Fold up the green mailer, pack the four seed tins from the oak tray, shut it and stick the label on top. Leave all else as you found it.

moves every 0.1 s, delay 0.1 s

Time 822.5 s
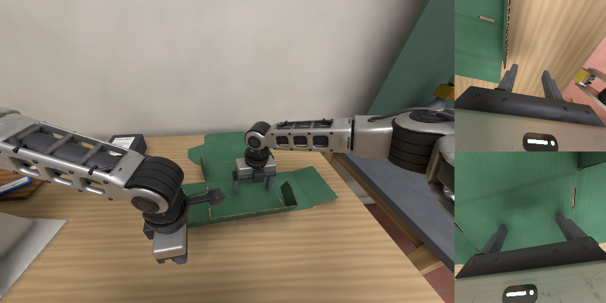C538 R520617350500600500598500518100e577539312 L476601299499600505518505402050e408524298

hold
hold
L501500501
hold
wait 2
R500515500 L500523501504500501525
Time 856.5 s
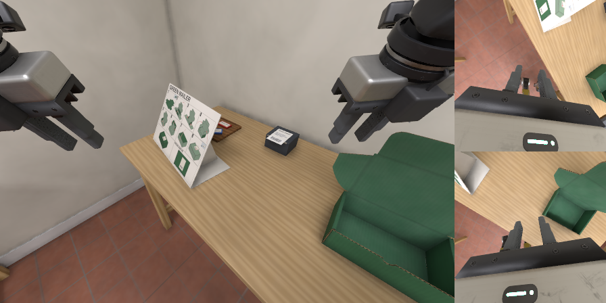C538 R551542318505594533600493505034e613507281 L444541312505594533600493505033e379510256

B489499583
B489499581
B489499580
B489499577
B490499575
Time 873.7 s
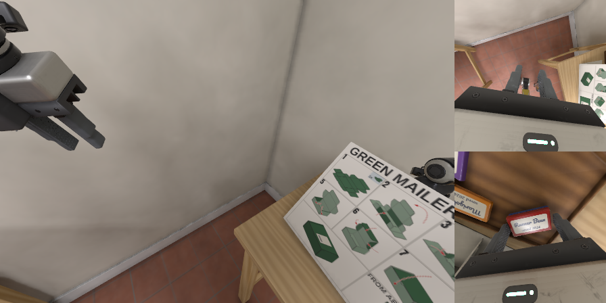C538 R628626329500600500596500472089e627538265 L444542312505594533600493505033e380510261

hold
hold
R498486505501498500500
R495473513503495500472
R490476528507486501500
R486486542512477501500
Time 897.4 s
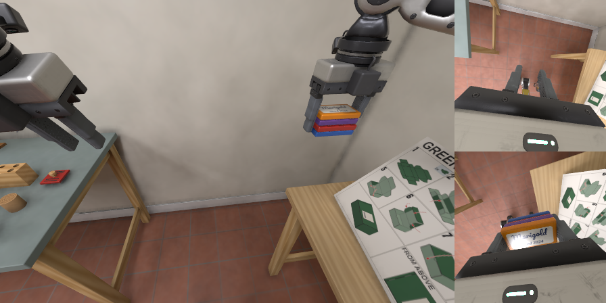C538 R554549337500600500599500511080e606510290 L444542312505594533600493505033e380510261

B493500508
B492500510
B491500511
B490500511
B490499512
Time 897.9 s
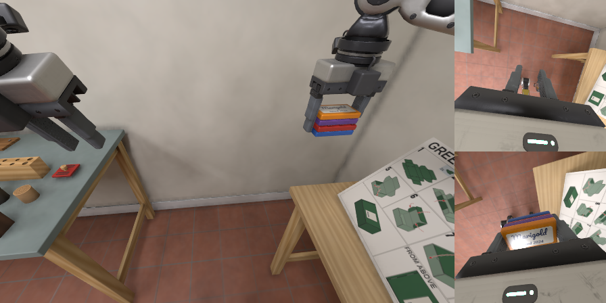C538 R554549337500600500599500511080e606510290 L444542312505594533600493505033e380510260

B490499512
B490500512
B491500511
B491500510
B492500509
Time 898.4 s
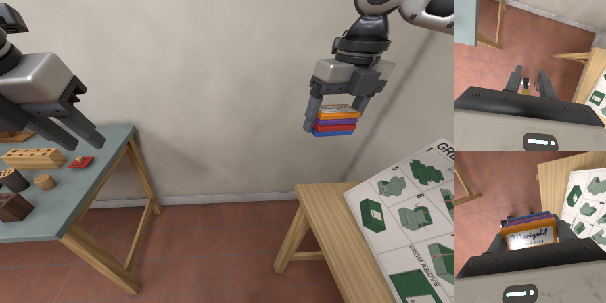C538 R554549337500600500599500511080e606510290 L444542312505594533600493505033e380510260

B493500508
B495500507
B496500505
hold
hold
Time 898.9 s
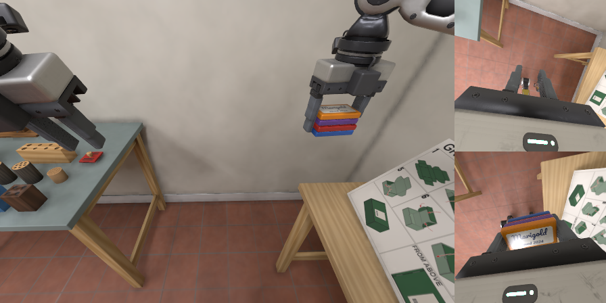C538 R554549337500600500599500511080e606510291 L444542312505594533600493505033e380510261

B499500502
B496500505
B494500507
B493500508
B492500510
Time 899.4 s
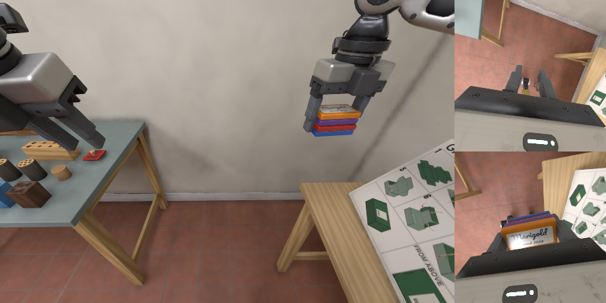C538 R554549337500600500599500511080e606510291 L444542312505594533600493505033e380510261

B490500511
B490500512
B490500511
B491500510
B492500509
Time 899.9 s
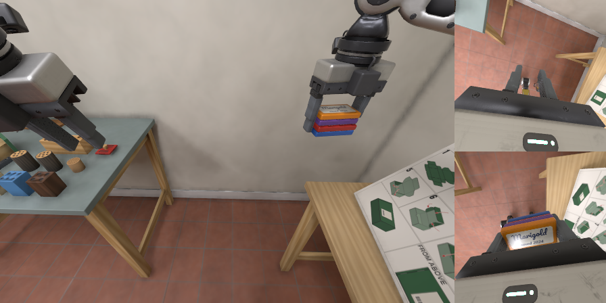C538 R554549337500600500599500511080e606510290 L444542312505594533600493505033e380510260

B494500508
B496500506
B497500504
B497500501
B493500500
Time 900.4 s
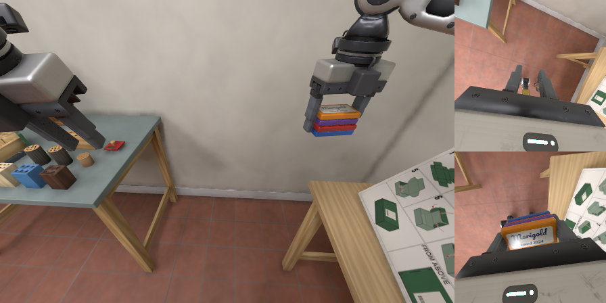C538 R554549337500600500599500511080e606510290 L444542312505594533600493505033e380510261

B485500500
B475500500
B466500500
B458500500
B451500500
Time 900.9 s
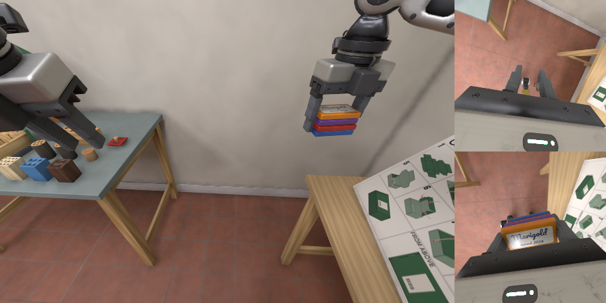C538 R554549337500600500599500511080e607510288 L444542312505594533600493505033e380510259

B444500500
B439500500
B435500500
B433500500
B432500500
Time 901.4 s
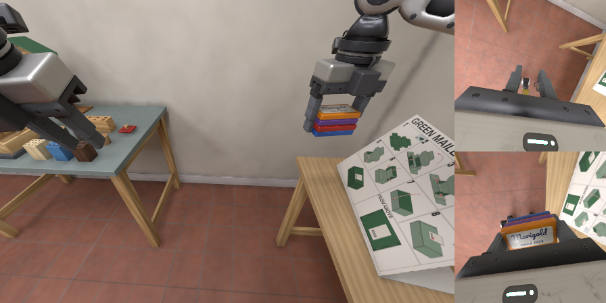C538 R554549337500600500599500511080e607510287 L444542312505594533600493505033e380510257

B431500500
B432500500
B435500500
B439500500
B443500500
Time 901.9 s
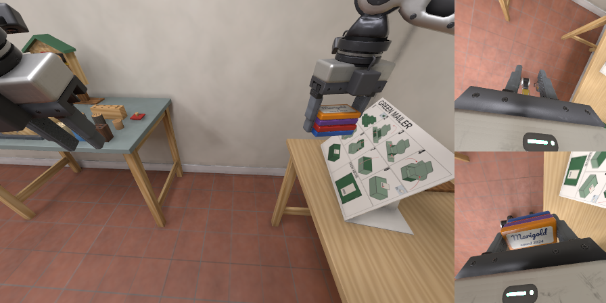C538 R554549337500600500599500511080e607510288 L444542312505594533600493505033e380510258

B448500500
B455500500
B463500500
B472500500
B481500500
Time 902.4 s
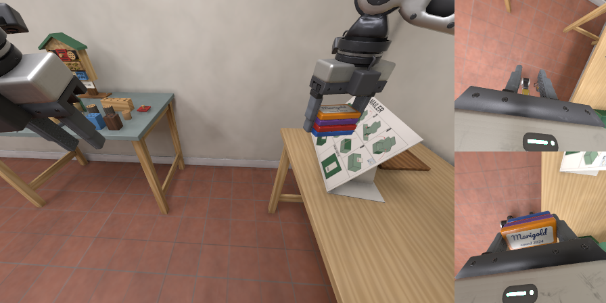C538 R554549337500600500599500511080e606510290 L444542312505594534600493505033e380510260

B490500500
hold
hold
hold
hold
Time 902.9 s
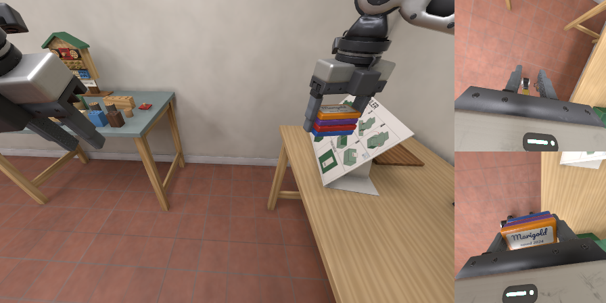C538 R554549337500600500599500511080e606510290 L444542312505594533600493505033e380510261

hold
hold
hold
hold
B501500498
B501500495
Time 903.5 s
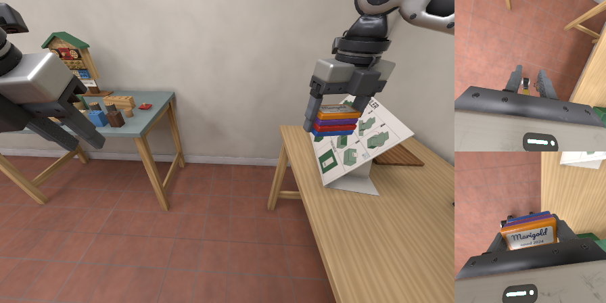C538 R554549337500600500599500511080e606510291 L444542312505594533600493505033e380510261

B501500492
B501500490
B502500488
B502500486
B502500484
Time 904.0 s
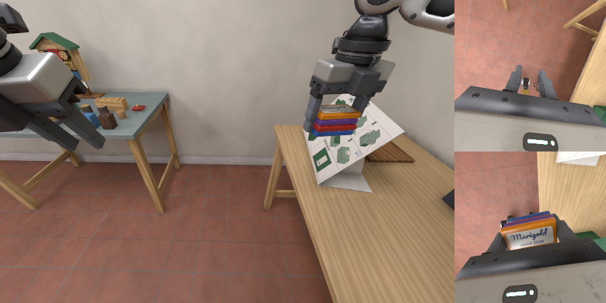C538 R554549337500600500599500511080e606510291 L444542312505594533600493505033e380510260

B502500484
B502500484
B502500484
B502500484
B502500484
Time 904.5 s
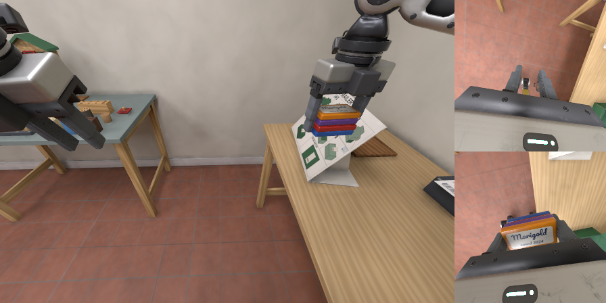C538 R554549337500600500599500511080e606510291 L444542312505594533600493505033e380510261

B502500486
B502500488
B502500490
B501500492
B501500494
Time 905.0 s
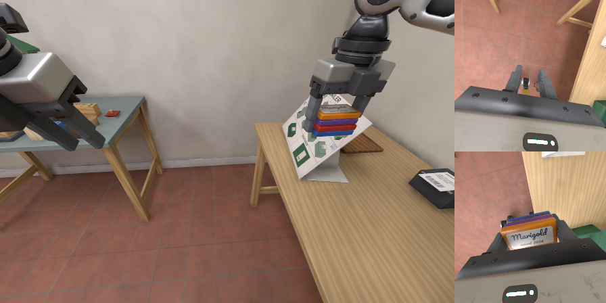C538 R554549337500600500599500511080e606510290 L444542312505594533600493505033e380510261

hold
B500500499
B500500498
B501500495
B501500492
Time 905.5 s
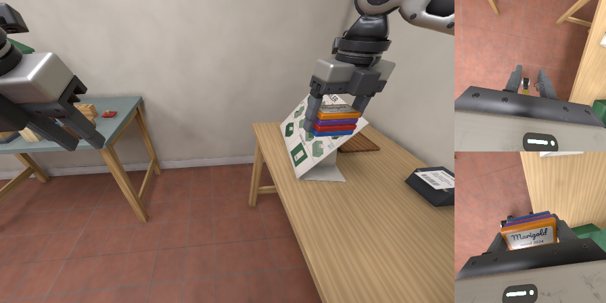C538 R554549337500600500599500511080e606510291 L444542312505594533600493505033e380510261

B501500489
B501500487
B502500486
B502500485
B502500484
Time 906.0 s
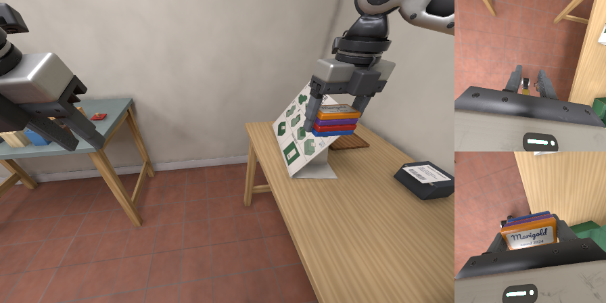C538 R554549337500600500599500511080e606510290 L444542312505594533600493505033e380510261

B502500483
B503500484
B503500484
B502500485
B501500486
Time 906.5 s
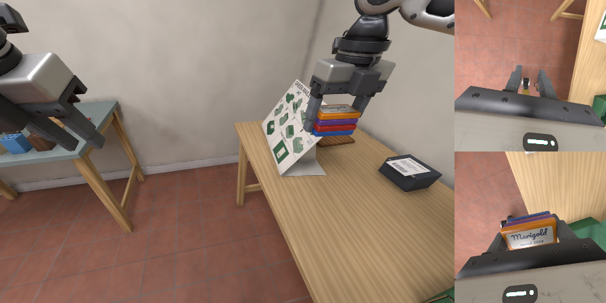C538 R554549337500600500599500511080e606510290 L444542312505594533600493505033e380510261

B501500488
B502500490
B502500492
B501500495
hold
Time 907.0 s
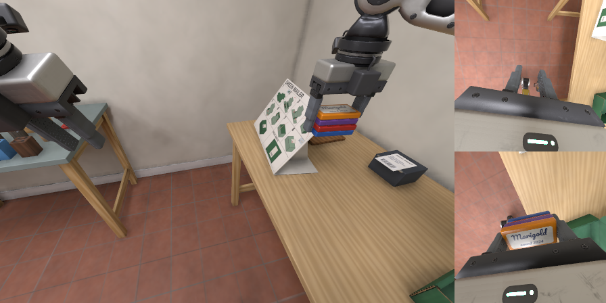C538 R554549337500600500599500511080e606510290 L444542312505594533600493505033e380510261

B500500499
B500500497
B501500494
B501500492
B501500489
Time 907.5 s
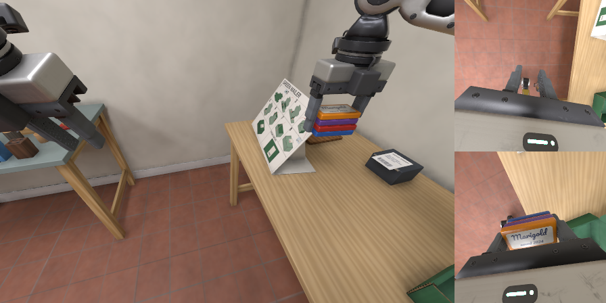C538 R554549337500600500599500511080e606510291 L444542312505594533600493505033e380510261

B502500487
B502500486
B502500485
B502500484
B502500483
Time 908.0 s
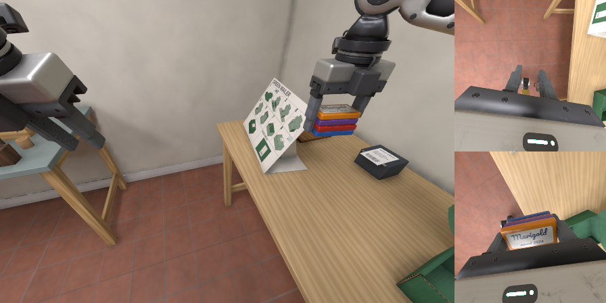C538 R554549337500600500599500511080e606510291 L444542312505594533600493505033e380510261

B502500483
B502500484
B502500485
B502500487
B502500488
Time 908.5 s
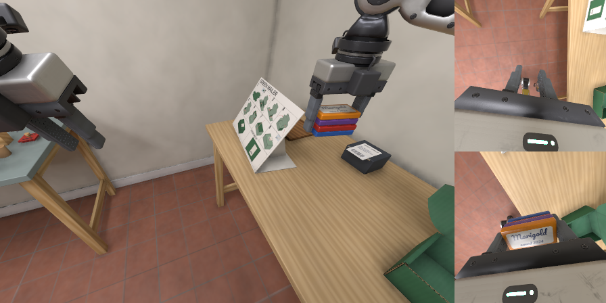C538 R554549337500600500599500511080e606510291 L444542312505594533600493505033e380510261

B502500490
B501500493
B500500495
hold
B500500499
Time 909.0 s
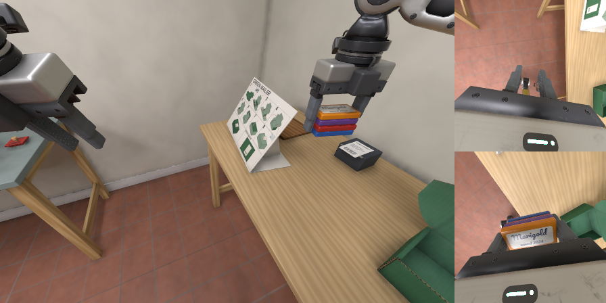C538 R554549337500600500599500511080e606510291 L444542312505594533600493505033e380510261

B501500497
B501500494
B501500491
B502500489
B502500488
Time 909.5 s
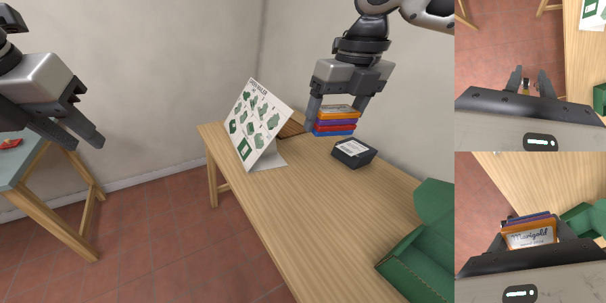C538 R554549337500600500599500511080e606510291 L444542312505594533600493505033e380510261

B502500486
B502500484
B502500484
B502500484
B502500484
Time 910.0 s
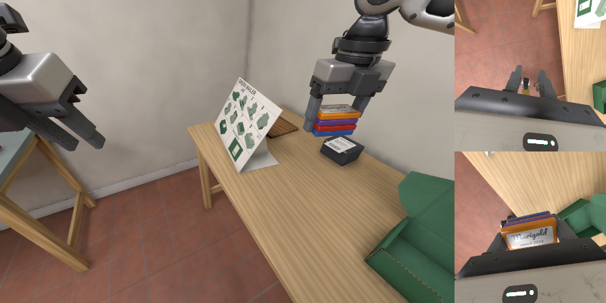C538 R554549337500600500599500511080e606510291 L444542312505594533600493505033e380510260

B502500484
B502499485
B502500486
B502500488
B501500490
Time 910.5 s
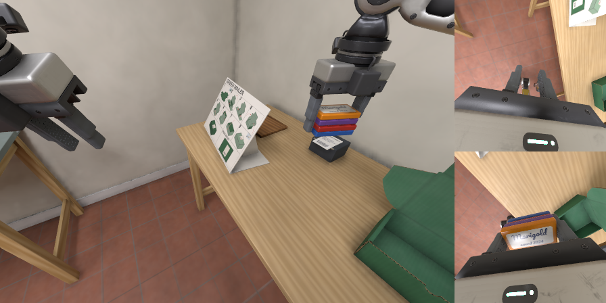C538 R554549337500600500599500511080e606510291 L444542312505594533600493505033e380510261

B501500493
B501500496
hold
B500500498
B500500496
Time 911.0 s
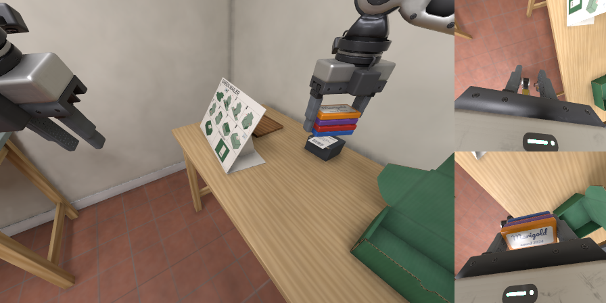C538 R554549337500600500599500511080e606510290 L444542312505594533600493505033e380510261

B501500494
B501500492
B501500489
B502500487
B502500485
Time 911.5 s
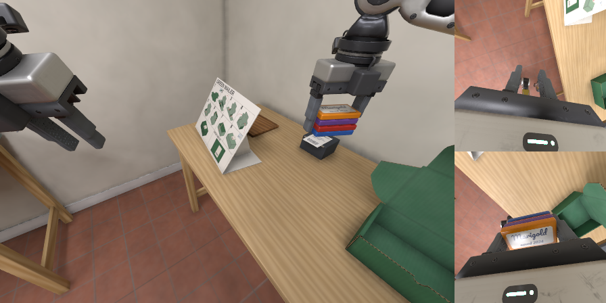C538 R554549337500600500599500511080e606510291 L444542312505594533600493505033e380510261

B502500484
B502500484
B502500484
B502500484
B503500484
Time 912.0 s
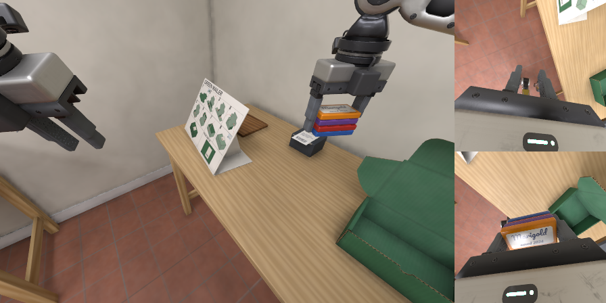C538 R554549337500600500599500511080e606510291 L444542312505594533600493505033e380510261

B502500485
B502500486
B501500488
B501500491
B501500494
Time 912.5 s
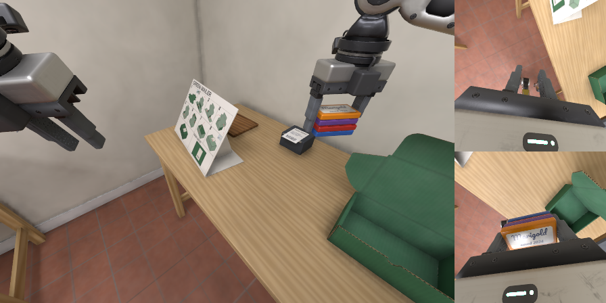C538 R554549337500600500599500511080e606510291 L444542312505594533600493505033e380510261

B501500496
hold
B500500498
B500500496
B501500493
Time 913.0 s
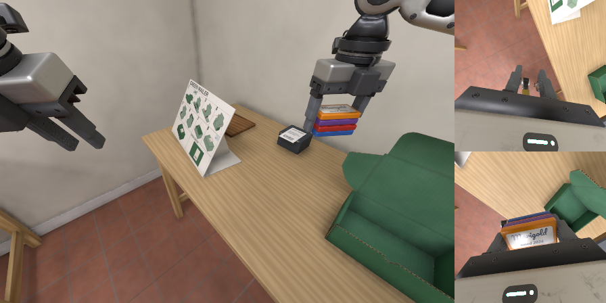C538 R554549337500600500599500511080e606510291 L444542312505594533600493505033e380510261

B502500491
B502500489
B502500487
B502500485
B502500484
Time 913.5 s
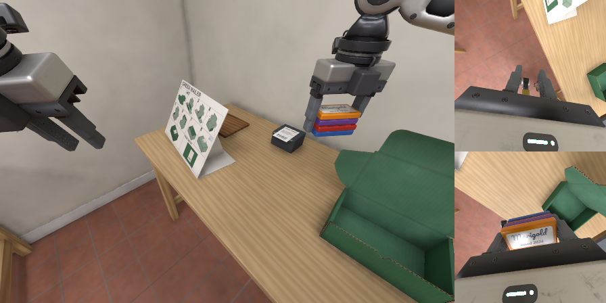C538 R554549337500600500599500511080e606510291 L444542312505594533600493505033e380510261

B502500484
B502500484
B502500484
B502500484
B502500485
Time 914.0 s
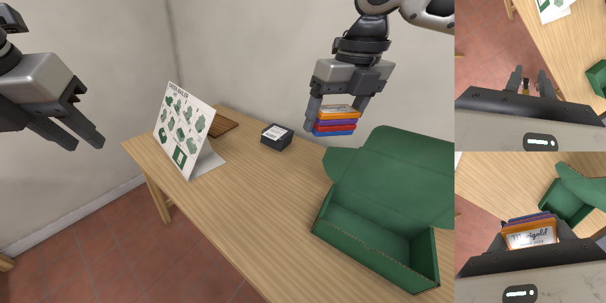C538 R554549337500600500599500511080e606510291 L444542312505594533600493505033e380510260

B502500487
B502500489
B501500491
B501500493
hold
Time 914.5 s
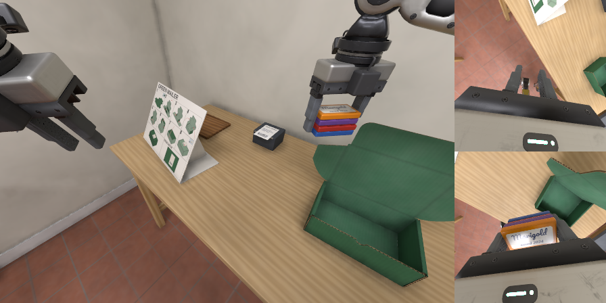C538 R554549337500600500599500511080e606510291 L444542312505594533600493505033e380510261

B500500499
B500500498
B500500495
B501500493
B501500491
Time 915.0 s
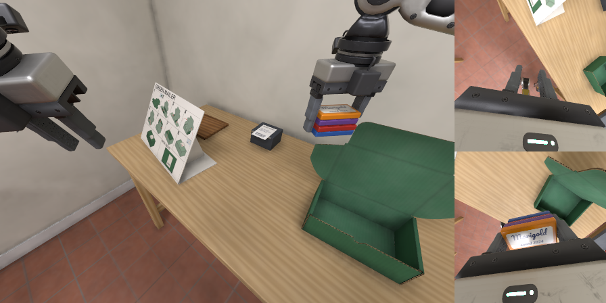C538 R554549337500600500599500511080e606510291 L444542312505594533600493505033e380510261

B502500488
B502500486
B502500485
B502500484
B502500484
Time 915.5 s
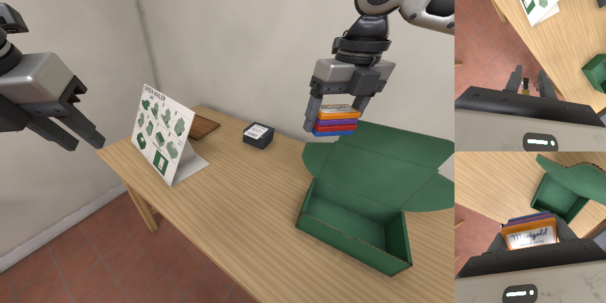C538 R554549337500600500599500511080e606510291 L444542312505594533600493505033e380510261

B502500484
B502500484
B502500484
B502500485
B502500487
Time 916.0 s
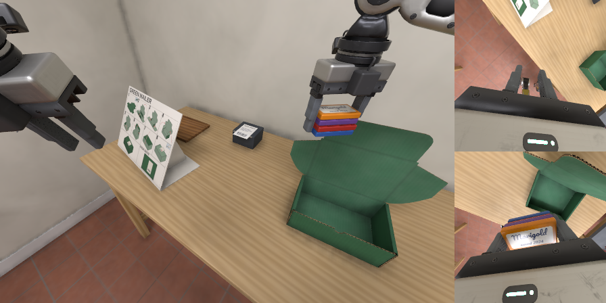C538 R554549337500600500599500511080e606510291 L444542312505594533600493505033e380510261

B502500490
B501500492
B501500494
hold
B500500498
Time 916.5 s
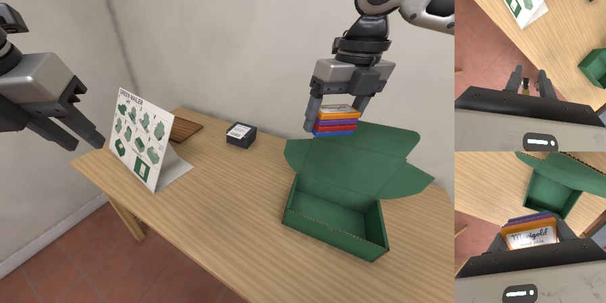C538 R554549337500600500599500511080e606510291 L444542312505594533600493505033e380510261

B500500498
B501500495
B501500493
B501500490
B502500488
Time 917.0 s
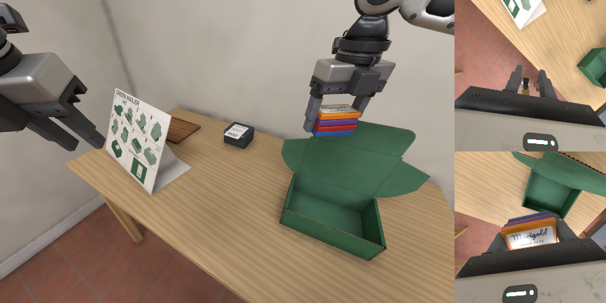C538 R554549337500600500599500511080e606510290 L444542312505594533600493505033e380510261

B502500486
B502500485
B502500484
B502500483
B502500483
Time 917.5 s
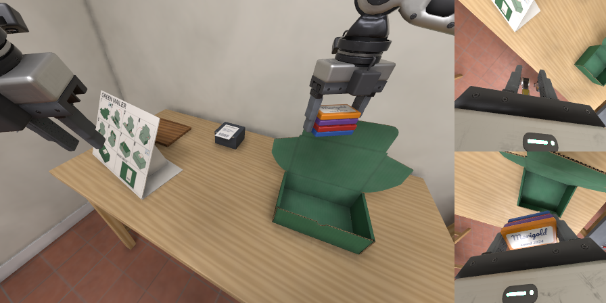C538 R554549337500600500599500511080e606510291 L444542312505594533600493505033e380510261

B502499484
B502499485
B502500486
B502501488
B502500490
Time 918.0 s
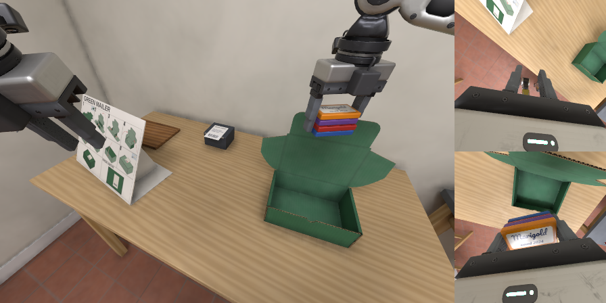C538 R554549337500600500599500511080e606510291 L444542312505594533600493505033e380510261

B501500492
B500500494
hold
B501500499
B501500497
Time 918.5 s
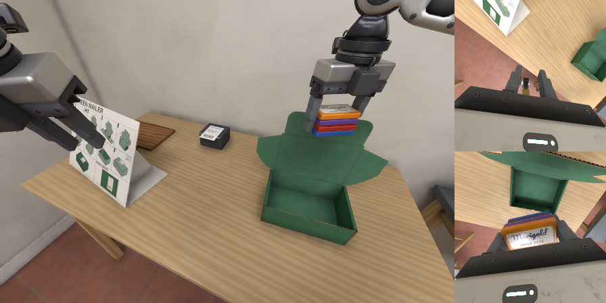C538 R554549337500600500599500511080e606510291 L444542312505594533600493505033e380510261

B501500494
B501500490
B502500487
B502500484
B502500482
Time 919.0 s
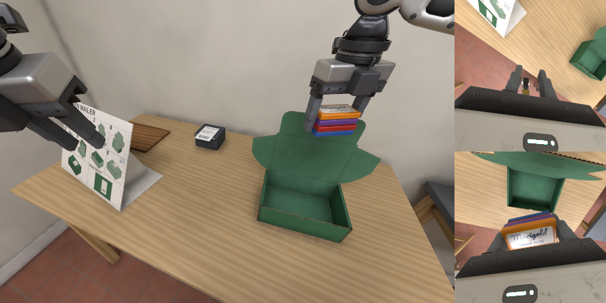C538 R554549337500600500599500511080e606510290 L444542312505594533600493505033e380510261

B503500480
B503500478
B503500476
B503500474
B504500473
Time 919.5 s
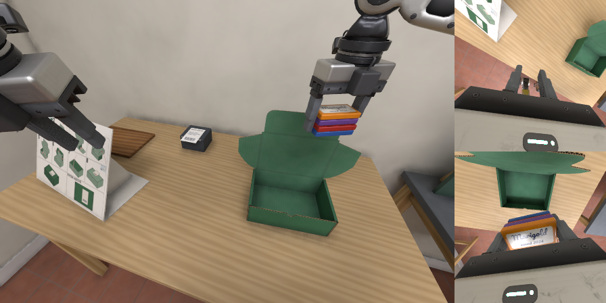C538 R554549337500600500599500511080e606510291 L444542312505594533600493505033e380510261

B504500473
R501500500 B504500473
B504500473
B504499473
B503499474
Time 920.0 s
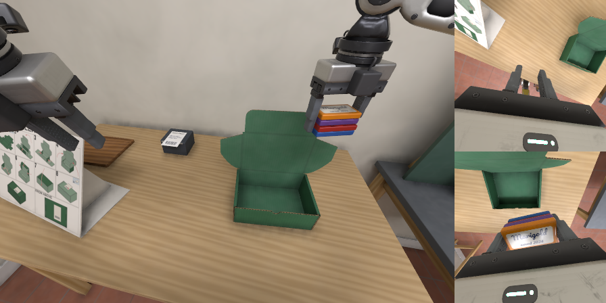C538 R554549337500600500599500511080e607510290 L444542312505594533600493505033e380510261

B503500475
B503500476
R499499500 B503500478
B503500481
B502500484
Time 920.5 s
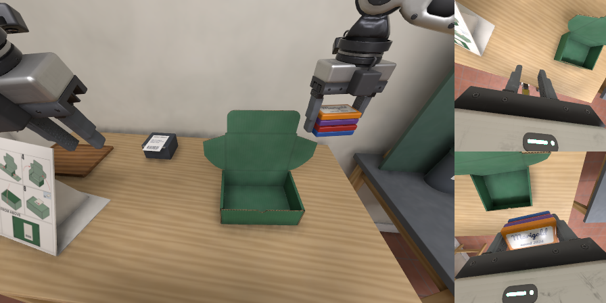C538 R554549337500600500599500511080e606510290 L444542312505594533600493505033e380510261

R499499500 B502500486
B501500489
B501500492
B501500495
hold
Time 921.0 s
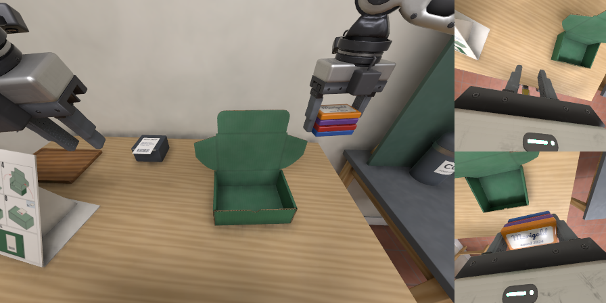C538 R554549337500600500599500511080e606510291 L444542312505594533600493505033e380510261

hold
hold
R499501500
R493510502
R486521505500501500500
R478534508
